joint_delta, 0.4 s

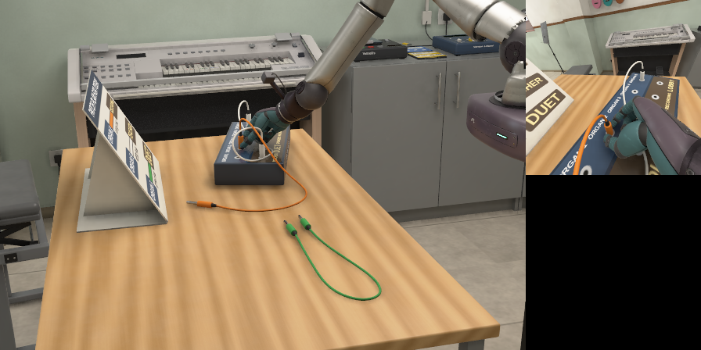R joints 59 65 23 88 27 -29 18, 565 -447 75, 68 -1 -73, -4 -100 -2, 5, tips 16 32 124, 16 62 125, 6 43 70, -10 41 63, -21 40 56. Torso joints 760. Base. Camera 872 1288 615, -19 -92 -34, -98 21 -3

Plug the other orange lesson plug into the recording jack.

R525463506545483500508510t499493501i500506501m500501504r500500503l500500503 B500500500
